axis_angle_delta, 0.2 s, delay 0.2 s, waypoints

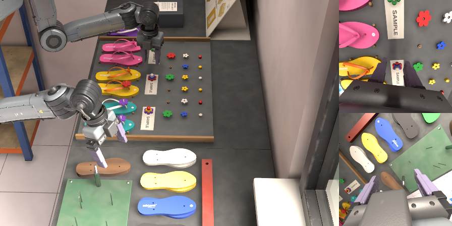R 544 -89 1005, 24 8 -97, 1 -100 -8, 94. L 325 474 877, 0 -1 -100, 97 25 0, 43. Base. Camera 1195 -847 2080, -37 62 -69, 87 50 -1

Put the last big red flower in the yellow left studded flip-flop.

right position: 0.0 0.0 0.1
left position: 1.5 9.7 -2.2; rotation: 0.02 0.01 -1.00 8.6
base: 0.0 0.0 0.0
